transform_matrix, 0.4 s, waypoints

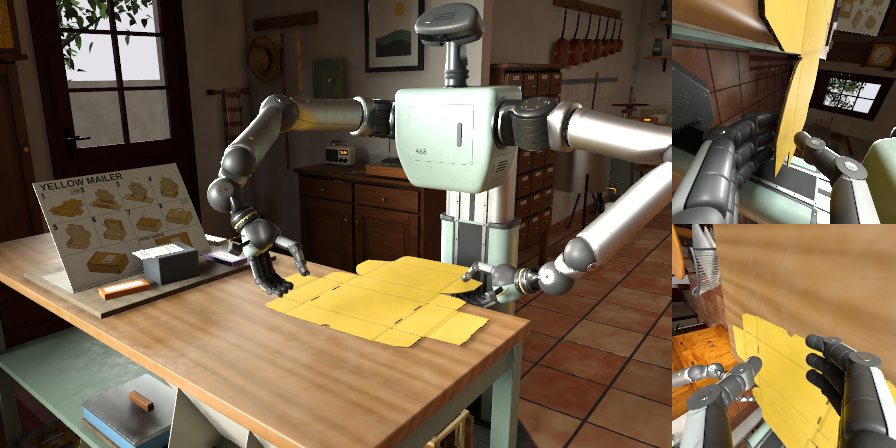R 650 -47 105, -20 64 -75, 21 -72 -67, 50, tips 0 -35 145, 23 33 147, 0 33 147, -23 33 147. L 228 153 4, -11 -94 -33, 1 -33 94, 22, tips 0 21 145, 23 -18 147, 0 -19 147, -23 -18 147. Base. Camera 1420 765 510, -72 -64 -25, -66 75 -3
right matrix: 0.957 0.208 -0.203 0.650 0.291 -0.716 0.635 -0.047 -0.013 -0.667 -0.745 0.105; gripper: 0.050; thumb: 0.000 -0.035 0.145; index: 0.023 0.033 0.147; middle: 0.000 0.033 0.147; ring: -0.023 0.033 0.147
left matrix: 0.994 0.009 -0.112 0.228 -0.103 -0.331 -0.938 0.153 -0.046 0.944 -0.328 0.004; gripper: 0.022; thumb: 0.000 0.021 0.145; index: 0.023 -0.018 0.147; middle: 0.000 -0.019 0.147; ring: -0.023 -0.018 0.147
base: 0.000 0.000 0.000

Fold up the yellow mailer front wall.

right matrix: 0.957 0.208 -0.204 0.650 0.291 -0.716 0.635 -0.047 -0.014 -0.667 -0.745 0.104; gripper: 0.049; thumb: 0.000 -0.034 0.145
left matrix: 0.994 0.011 -0.106 0.228 -0.096 -0.331 -0.939 0.149 -0.045 0.943 -0.328 0.005; gripper: 0.007; thumb: 0.000 0.013 0.145; index: 0.023 -0.010 0.147; middle: 0.000 -0.011 0.147; ring: -0.023 -0.011 0.147
